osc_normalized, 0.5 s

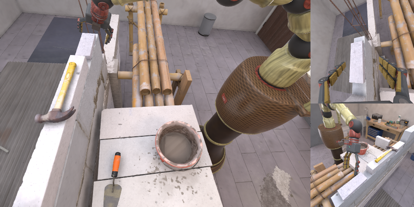R 927 -233 445, 33 -46 -82, -93 -3 -36, 110. Camera 731 491 901, -14 -56 -82, -99 7 12

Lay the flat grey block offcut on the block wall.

[-0.354, 0.083, 0.120, -0.001, -0.004, 0.001, -1.00]
